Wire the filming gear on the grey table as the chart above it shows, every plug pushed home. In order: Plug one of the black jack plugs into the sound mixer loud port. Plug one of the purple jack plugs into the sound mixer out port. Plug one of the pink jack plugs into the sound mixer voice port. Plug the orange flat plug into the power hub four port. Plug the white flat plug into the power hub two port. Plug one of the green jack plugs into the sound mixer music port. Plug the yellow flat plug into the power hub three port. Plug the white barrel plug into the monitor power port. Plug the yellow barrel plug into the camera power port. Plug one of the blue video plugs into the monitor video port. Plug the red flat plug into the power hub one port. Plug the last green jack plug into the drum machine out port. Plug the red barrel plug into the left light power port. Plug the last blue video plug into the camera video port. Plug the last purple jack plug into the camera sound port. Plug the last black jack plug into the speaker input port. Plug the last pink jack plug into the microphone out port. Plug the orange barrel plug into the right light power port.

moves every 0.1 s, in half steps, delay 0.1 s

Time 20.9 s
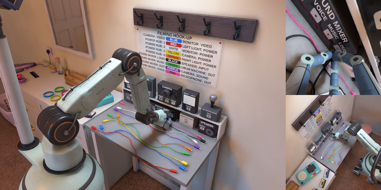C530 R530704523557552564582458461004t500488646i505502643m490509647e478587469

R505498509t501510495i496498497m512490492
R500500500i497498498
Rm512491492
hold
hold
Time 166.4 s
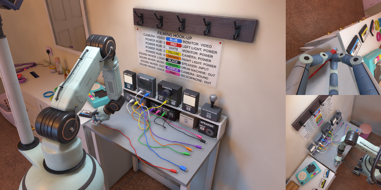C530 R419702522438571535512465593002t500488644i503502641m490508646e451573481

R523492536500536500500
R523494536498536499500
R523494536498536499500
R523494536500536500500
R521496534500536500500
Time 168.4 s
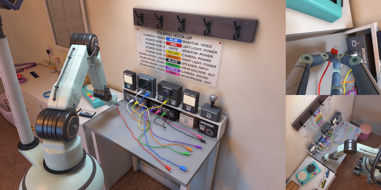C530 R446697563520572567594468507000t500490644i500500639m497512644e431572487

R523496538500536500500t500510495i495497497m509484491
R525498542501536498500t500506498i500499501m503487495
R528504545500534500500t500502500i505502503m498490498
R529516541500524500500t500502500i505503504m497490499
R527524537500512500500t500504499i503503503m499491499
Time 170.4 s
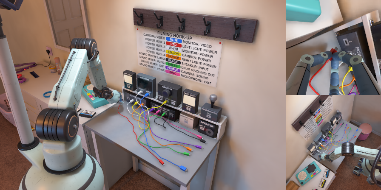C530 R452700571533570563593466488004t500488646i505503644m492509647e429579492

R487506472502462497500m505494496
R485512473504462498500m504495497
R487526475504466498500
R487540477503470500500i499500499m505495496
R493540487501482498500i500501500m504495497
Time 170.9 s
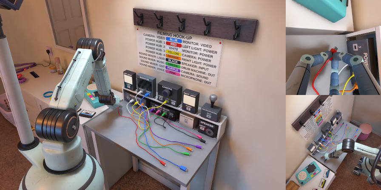C530 R447704563510567574590463522005t500488647i506503644m492509647e436579490

R498532496
R499518502500498500500
hold
hold
Ri499500500m502495499
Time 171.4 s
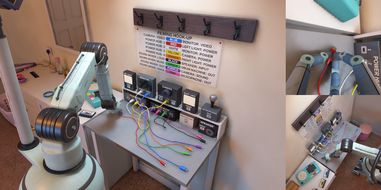C530 R446709562506567574589462527005t500488647i506504645m493510646e439584492

Rt500501500i499500500m501498500
Rt500499500i501501500m499501500
Rt500496500i503502500m497502500
Rt500494500i505503500m495503500
Rt500491500i509505501m489502501
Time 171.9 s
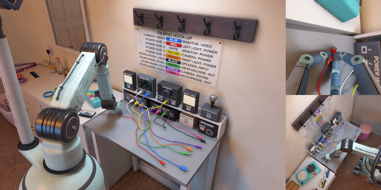C530 R446710562506567574589463527007t500486647i507504645m494511646e439584492

Rt500495500m488502501
Ri506503502m492498501
Ri504502501m497498500
hold
hold
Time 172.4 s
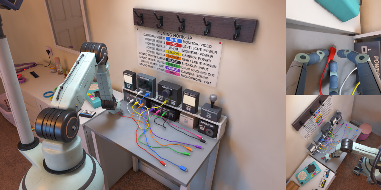C530 R446710562506567574589463527025t500479647i517510646m482511647e439584492

Rm500499500
R500500503
hold
hold
R500502500
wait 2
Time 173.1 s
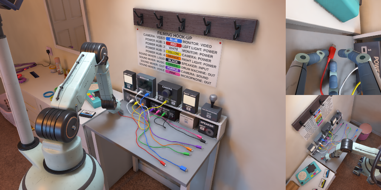C530 R446710563506567574589463527025t500479647i518510646m482511647e439585492

hold
R500500503500484500500
R501500506500470500500
R504502508500464500500
R502502507500462500500
R501502506499462502500
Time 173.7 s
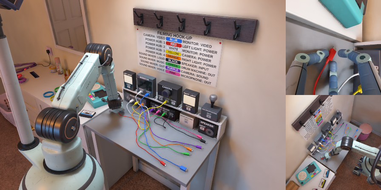C530 R446710564489567574581462546025t500480647i518510646m482510647e444586491

R501502506499466502500
R503502502500478500500t500499500
hold
hold
hold
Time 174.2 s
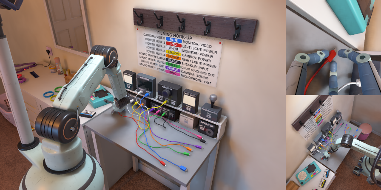C530 R446710565474567570570463561025t500480646i518510646m482510647e451588490

R499506502t500503501i492495500m509495500
R497510500
Rt500503501i496498500m505497500
Rt500499500i499500499m502498498
Rt500503498i494497496m508493494
Rt500508496i488493493m514489491
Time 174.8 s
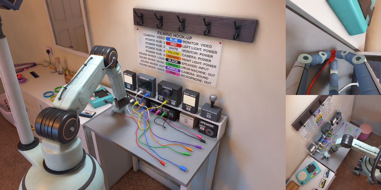C530 R445710565474567570570463561014t500485646i512507646m487510648e451588490

Rt500511495i486492491m516488489
Ri490494494m514487491
R502500501i495497497
R502494501m514486490
R499482502i497498499
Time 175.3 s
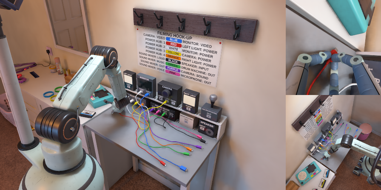C530 R446711565474567570570463561005t500486645i502501641m489509646e451589490

R499470502t500507497i502501501m509488493
R500468500i502502502
R501474498
R500484500m508488494
Ri499500500m507487494
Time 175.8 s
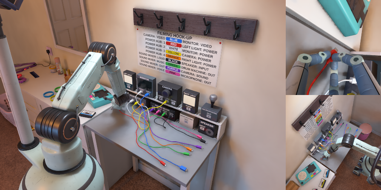C530 R446704565475567570570463561006t500485646i504503642m489509646e450583488

hold
Rt500505497i502500500m504491496
R502498501500502500500t500506497i501500500m506490495
R503494502500510500500t500508496i498499498m508489494
R502492504502518501500t500509496i497498498
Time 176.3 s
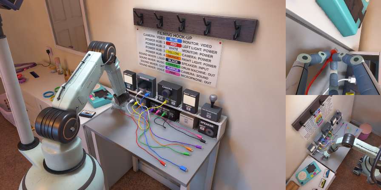C530 R446703565475567570570463561007t500484646i504503642m488508646e449582487

R502490507502528501500
R504488508502534501500m508488494
R504488508502536501500t500509496i499499499m509487493
R504490511502538501500t500511495i496498498m511486491
R504492511502538501500t500513493i494497496m514485489
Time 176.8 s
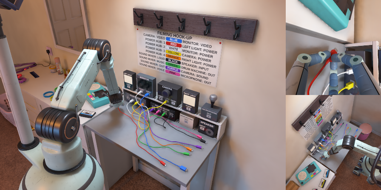C530 R447700567493566575584463540005t500484646i502501641m488508646e443579488

R505494509502538501500t500514493i494496496m515484488
R505496509502538501500
R504496511503538500500t500514493i496497497
R506496512503536500500i498498498m514485489
R506496512503538500500t500516492i496497497m517484487
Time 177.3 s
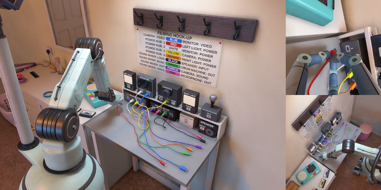C530 R449699570519564574593464507004t500484646i500500639m488507646e434578490

R506494512503538500500t500515492i497498498m516484488
R506494512503538500500t500516491i495497497m518483486
R507496513503538500500t500515492i497498498m516483487
R511500516503536500500t500516491i496497497m518482486
R519512525502526501500t500514493i498498499m515483488
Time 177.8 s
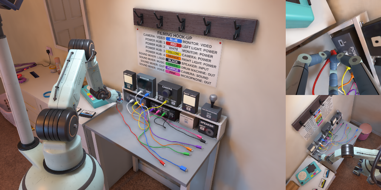C530 R452697573544563565590464474003t500485645i500500639m488507646e425581493

R525522532500516500500i499499500m514484489
R525524530
R518518522
R510510510
R503502502
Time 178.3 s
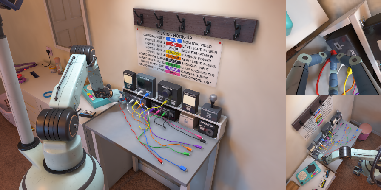C530 R458702580552563558585464462004t500485645i500500639m488507646e424589497

hold
hold
R502500501i500499500
R503500502504498495500
R504500505505496491500
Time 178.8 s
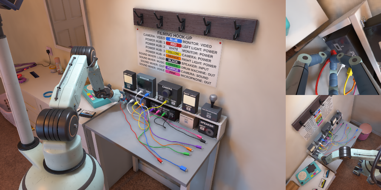C530 R458702581552562558585464462004t500485645i500500639m488507646e425590497

R502498507503496490500
R502498507503496490500
R505502504503498492500
R506504502
R506504502t500515492i501500500m514483488
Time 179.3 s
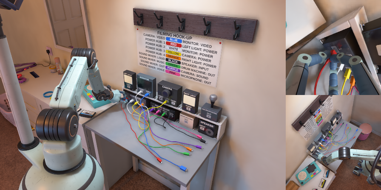C530 R459702582555556562583459463004t500485645i500500640m488507646e424593498

R506504502
R506500505t500517491i498498499m516482487
R507498508t500519489i495497497m519481484
R508498509t500520488i493496495m521480482
R510500510m521480482
